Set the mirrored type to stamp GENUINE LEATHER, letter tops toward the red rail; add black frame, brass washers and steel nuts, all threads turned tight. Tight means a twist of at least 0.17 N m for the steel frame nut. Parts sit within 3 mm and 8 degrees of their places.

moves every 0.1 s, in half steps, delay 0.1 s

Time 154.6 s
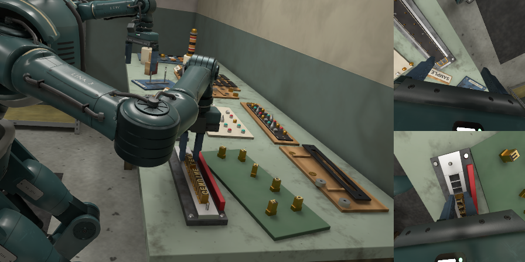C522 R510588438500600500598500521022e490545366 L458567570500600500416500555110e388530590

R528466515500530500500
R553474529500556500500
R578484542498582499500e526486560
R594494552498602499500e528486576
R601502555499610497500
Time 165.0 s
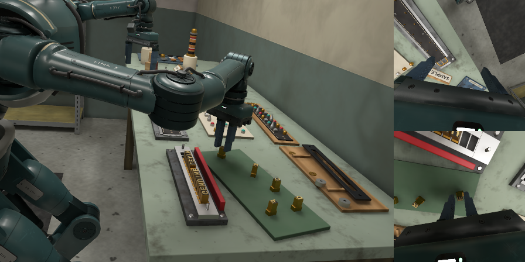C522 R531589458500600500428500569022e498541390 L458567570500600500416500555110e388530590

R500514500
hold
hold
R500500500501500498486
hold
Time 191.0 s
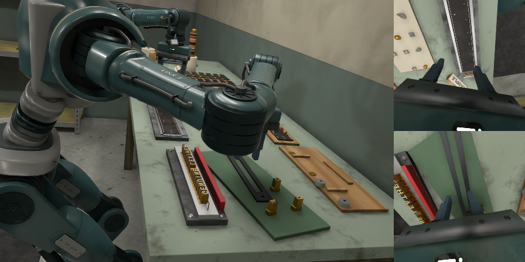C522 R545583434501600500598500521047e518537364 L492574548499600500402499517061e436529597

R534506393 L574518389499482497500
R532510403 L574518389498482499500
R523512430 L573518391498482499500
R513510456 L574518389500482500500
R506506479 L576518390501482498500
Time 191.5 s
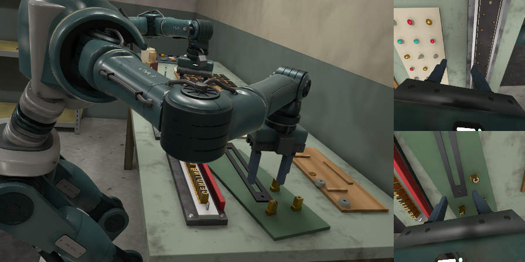C522 R552585412500600500598500521058e505535353 L511578518499600500400499501058e469530579

R503504493 L576518390501482498500
L576518390499480497500
L573518391498482499500
L569518400498484499500
L560516414501486498500
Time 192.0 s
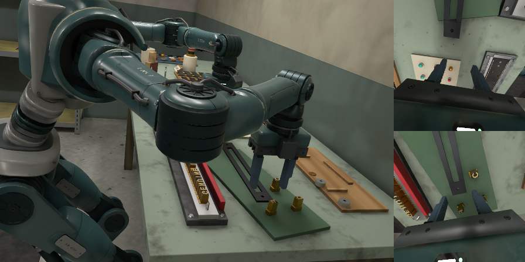C522 R552586411500600500598500521058e505535352 L531583489499600500401499485058e488532550

L544514438501488498500
L530510462
L517506485
L506504496498498499500
hold
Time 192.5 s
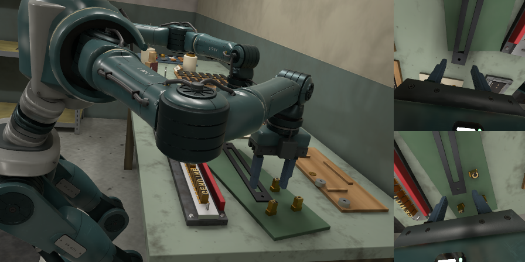C522 R552586411500600500598500521058e505535353 L537586479500600500402500479058e492533538

hold
hold
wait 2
R499502502500500500490 L501500503500500500490
hold
R497506501 L500504504
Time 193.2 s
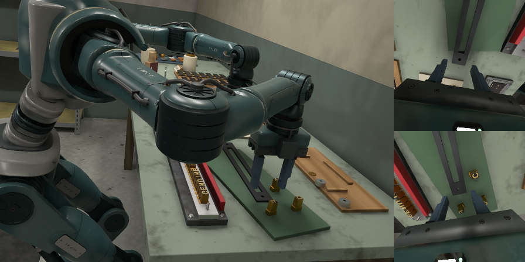C522 R552586411500600500598500521048e505535353 L537586479500600500402500478048e492533539

R497510501 L499510504
R499518502 L499518504
R499522502 L499526502501498498500
R499526502 L499530502
R499526502 L500530500500500500500
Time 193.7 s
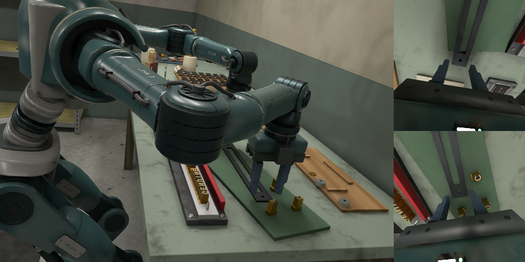C522 R552591412500600500598500521048e505536353 L537591480501600500403501478048e492536540

R500522500 L500526500
R500516500 L500520500
R498510499 L500512500
R500506500
L500502500
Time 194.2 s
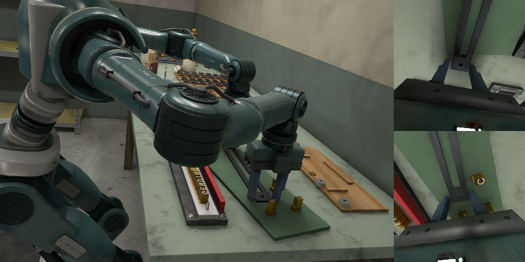C522 R552594412501600500598499521048e505537353 L537595480500600500402500478048e492538539

R500504500499500502482 L501502498500500500482
hold
L500500500
hold
hold
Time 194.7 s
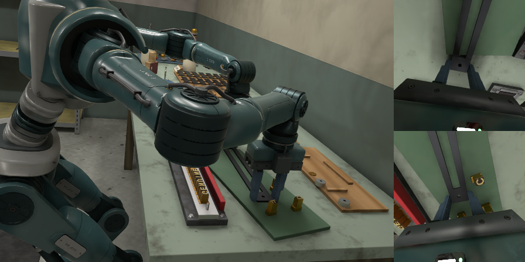C522 R552594412501600500598499521040e505537353 L537596480500600500403500478040e492538539

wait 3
R496496499 L500490500
R496486499 L500480500
R497468497 L500462500
R494454493 L495452496
R482454486 L482450486
R465462473 L465458475
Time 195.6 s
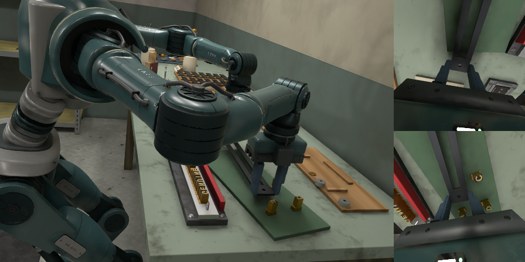C522 R551587411500600500598500521040e503535351 L536588479500600500402500478040e492533539

R445476459 L444474461
R430486449 L429488451
R420494441 L419494443500502500500
R418496440 L419498443
R423500444e396480470 L421500445
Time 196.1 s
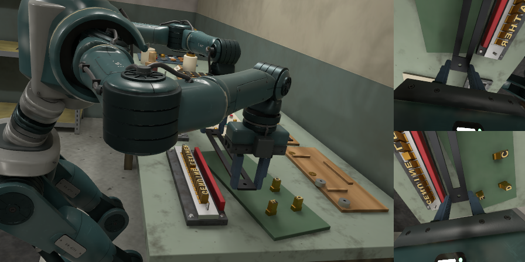C522 R534583399500600500598499521040e481528341 L520583467500600500402500478040e493532536

R432500450e406482482 L428502453
R452502464e429484489 L449502465
R468504477e455490495 L468504479
R485504488 L483506489
R496504494
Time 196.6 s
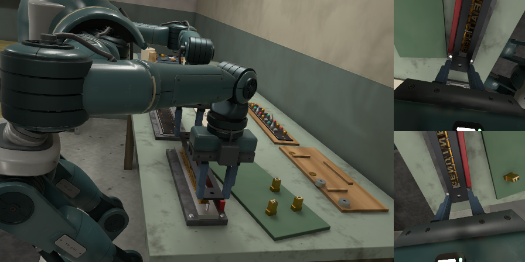C522 R520583389500600500598500521040e464525338 L506584457500600500402500478040e493532531

R501502498500500500500
hold
hold
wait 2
R503502499496500516500 L502504501497502514500
R504502500493500529500 L504508501493500529500
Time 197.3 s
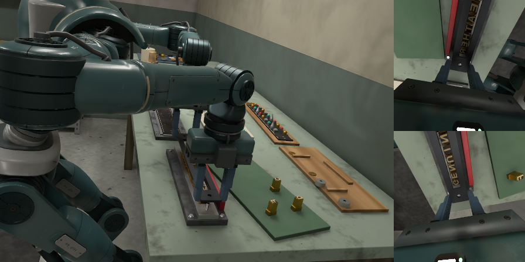C522 R520584389499600500598501521040e466525339 L505584457499600500402499478040e493533531

R506504502492500536500 L505508504492500536500
R504504501493500534500 L501506503493500534500
R500504500495500519500 L499504502496500520500
L500504500
R494502498500502500500 L496502500
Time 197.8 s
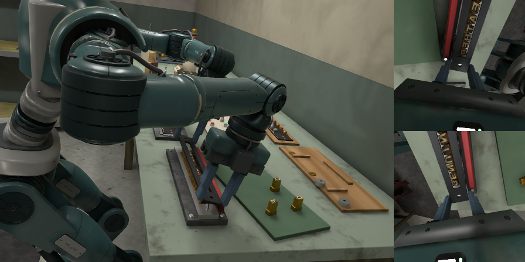C522 R521585389474596494594527521040e480527341 L506586457474596494406473479040e493538530

R494502498501500498500 L492502499501500498500
R496502499503500486500 L494504500503500486500
R498504499505500472500 L498504499507500472500
R500504500508502464500 L502504501509500465500
R502502501509500467500 L504504501509500467500
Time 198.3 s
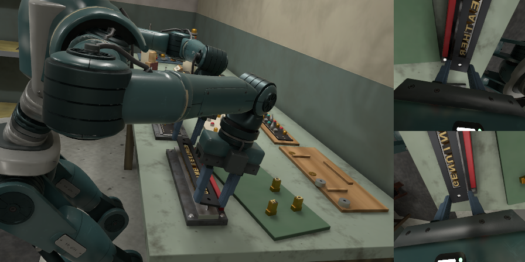C522 R520586389488599497597513521040e470525339 L505587457488599497403487478040e493535531

R502500501505500481500 L502502501505500481500
hold
R502500501500500500500 L502500501501500498500
Re501510498
R500498500
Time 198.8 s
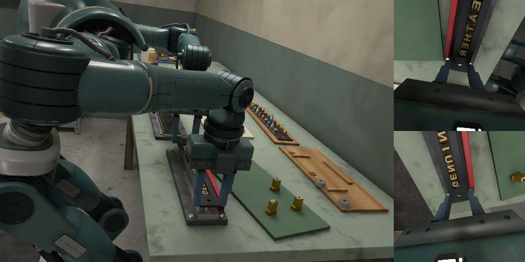C522 R520587389500600500598500521040e465524339 L506587457500600500402500478040e493533531

L500500500500500500500
hold
hold
R498500499
R498502499 L499502502
R498506499 L499506502
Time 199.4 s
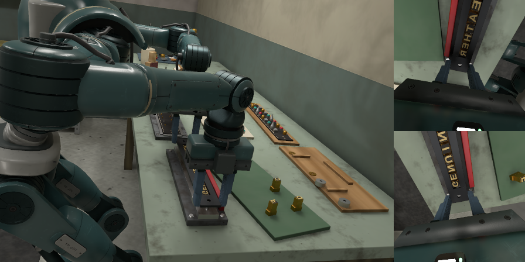C522 R520587389500600500598500521040e465525338 L506588457500600500402500478040e493533531

R498508499 L500510500
R500506500
L499502502
hold
hold
R500506500 L500506500
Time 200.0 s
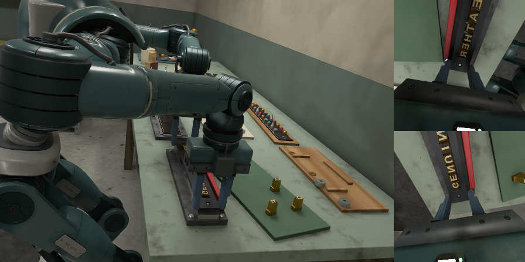C522 R520588389500600500598500521040e465525339 L505589457500600499402500478040e493534531

R500512500 L500512500
R500512500 L500512500
R500508500500500500510 L500510500501500498510
R500504500 L500508500
hold
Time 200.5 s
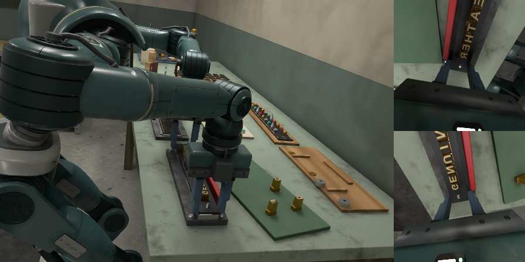C522 R520591389500600500598500521046e465524339 L506592457500600500402500478045e493535531

hold
L500498500
R500492500 L500488500
R500482500 L499476502
R505470509 L496462509
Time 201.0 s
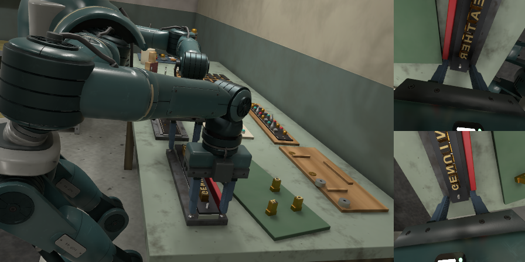C522 R520590389500600500598500521050e465524339 L505591457501600500402501478050e493534531

R515464521500500500481 L494450521
R534470544 L486452546
R549478567 L478460571
R564490590 L472472599
R572500601 L465482615501500503500
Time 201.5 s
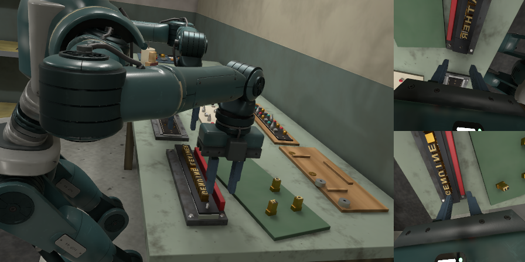C522 R528582400500600500598500521031e485529342 L502579469501600500402501478050e490529546

R576504607 L462486623
R576504607 L462488623
R578502608e613524590 L462488625
R578502608 L462488625
R578502608 L462488625
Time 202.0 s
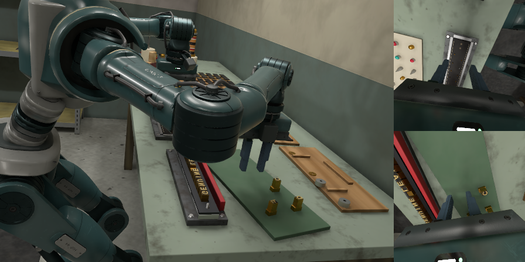C522 R549583428499600500598501521031e518537364 L492575501500600500402500478050e471529577

R579504606 L462488625
R579504606 L460488624
R577502605 L462488623
R579502606 L462488625
R577504604 L462488625
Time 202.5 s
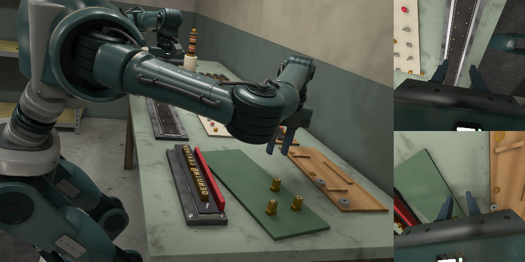C522 R569583457499600500598501521031e535539396 L481572534500600500402500478050e436530597

R572506595500498496500 L462488623
R564506583 L462488623
R548510560 L462486623
R531512536 L464486619
R518512515 L465488611
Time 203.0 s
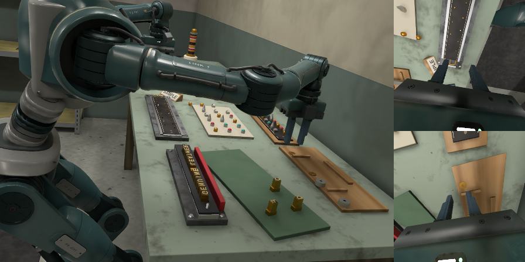C522 R584585479499600499598501522031e537538422 L471568568500600500402500478050e402531598

R507508505 L470490598
R501506498 L478492571
L488496542
L494500521
L499500508500500500500
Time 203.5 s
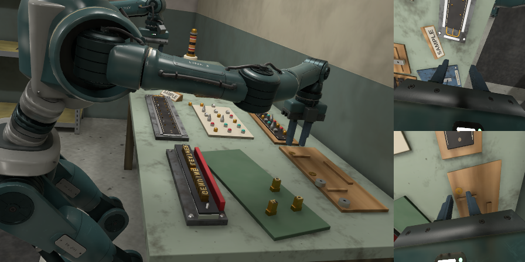C522 R586587480500600500598500522031e537538423 L465566587500600500402500478050e393531595

hold
hold
L501500498
R499502502
R499506504
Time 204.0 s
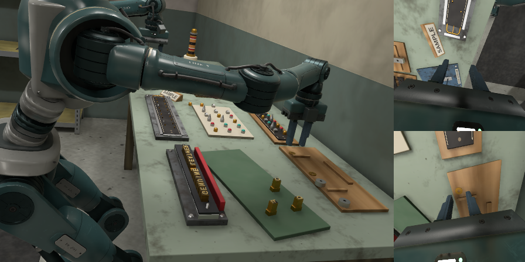C522 R586587480500600500598500522031e537538423 L465566588500600500402500478050e393531596

R499514504
R499522502
R499526502
R497524501
R498520499
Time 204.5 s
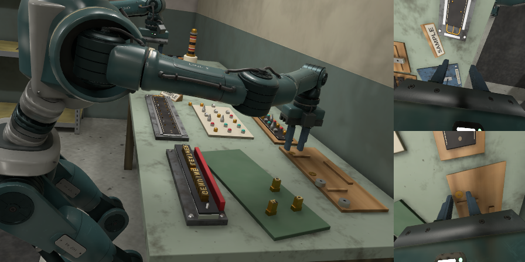C522 R585592481500600500598500522031e537541423 L465566588500600500402500478050e393531596

R500514500
hold
R500502500
R500502500500500500480
hold
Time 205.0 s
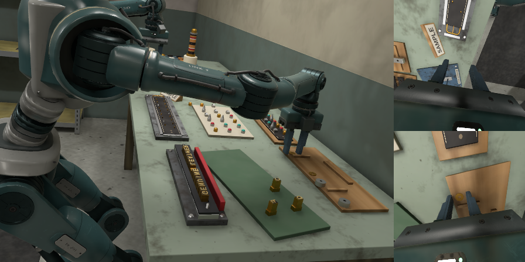C522 R585594481500600500598500522027e537541423 L465566588500600500402500478050e393531596

hold
hold
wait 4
R500492500
R498478499
R491462496
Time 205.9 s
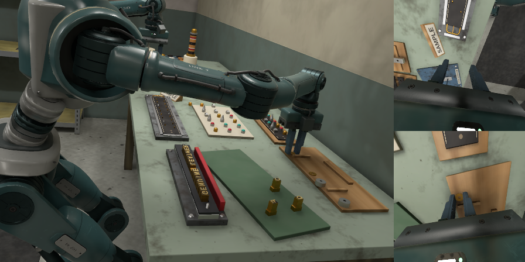C522 R585593481500600500598500522018e537541423 L465566588500600500402500478050e393531596

R477452493
R448458484
R421468477
R397486468
R381496464
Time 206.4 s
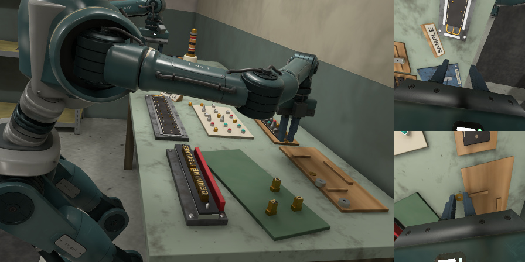C522 R572583477501600500598499522018e537539408 L465566588500600500402500478050e393531596

R374500461500500504500
R374500461
R372500460
R372500460
R374500461
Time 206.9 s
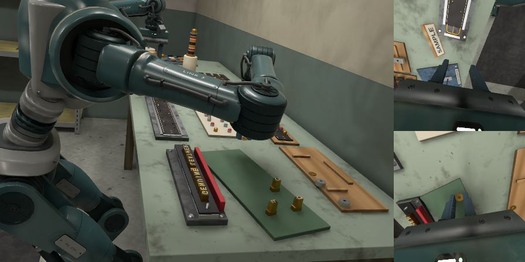C522 R539583466501600500598499522018e533542391 L465566588500600500402500478050e393531596

R374500461
R383500465e493496480
R396502470
R427504478
R456506487
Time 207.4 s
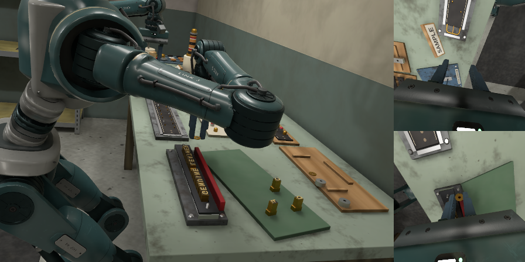C522 R509583457501600500598499522018e531542386 L465566588500600500402500478050e393531596

R479506494
hold
R499502502
hold
hold
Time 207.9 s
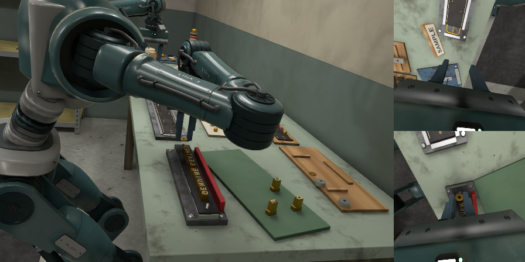C522 R505584456500600500598500522018e531542386 L465566588500600500402500478050e393531596

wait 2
R500502500
R500504500
R503510499
R503516499
R500516500
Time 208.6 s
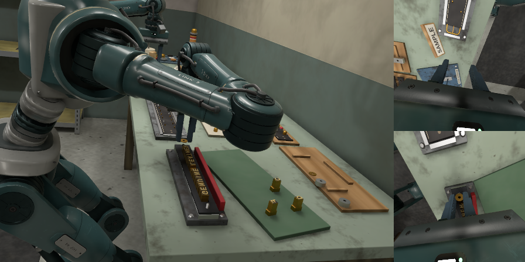C522 R506586456500600500598500522018e531544386 L465566588500600500402500478050e393531596

R500514500
R500510500
R500506500
hold
hold
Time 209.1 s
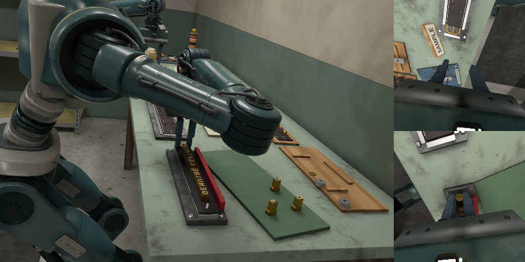C522 R506589456500600500598500522018e530545386 L465566588500600500402500478050e393531596

hold
R500504500
R500508500500500500510
R500506500500500500508
hold
hold
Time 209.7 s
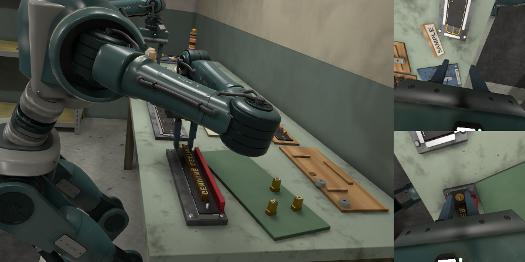C522 R506590456500600500598500522026e530545386 L465566588500600500402500478050e393531596

R500500500
R500492500
R503484499
R515474500
R535470499500502500505
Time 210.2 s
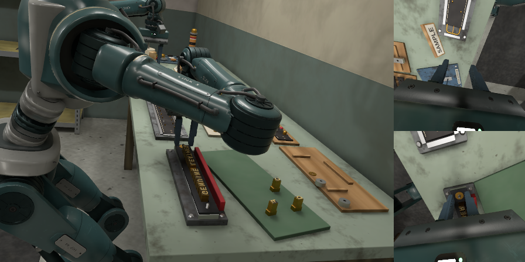C522 R507586456500600500598500522026e530544385 L465566588500600500402500478050e393531596

R566474496
R593484494
R614494493
R625502493
R632504492
